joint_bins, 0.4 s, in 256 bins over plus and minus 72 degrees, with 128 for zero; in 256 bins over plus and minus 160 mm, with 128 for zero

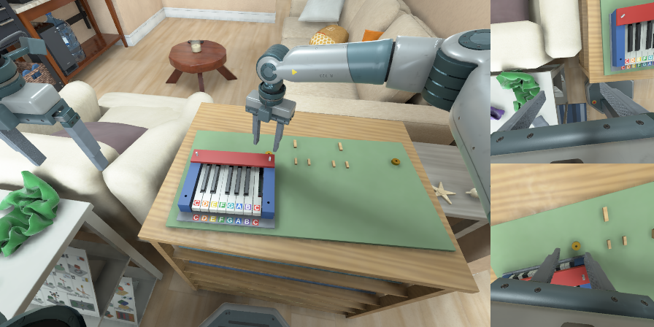R joints 95 14 -105 85 -84 77 -88, 641 -13 78, 0 0 -100, -38 -92 0, 57. L joints 116 78 -97 133 -74 100 -124, 395 400 236, 0 0 -100, 0 -100 0, 128. Torso joints 666. Base. Camera 132 9 587, 64 6 -77, 9 -100 0

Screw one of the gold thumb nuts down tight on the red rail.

126 128 127 128 126 126 126 114 128 128 128 128 128 128 128 255 128 128 128 128
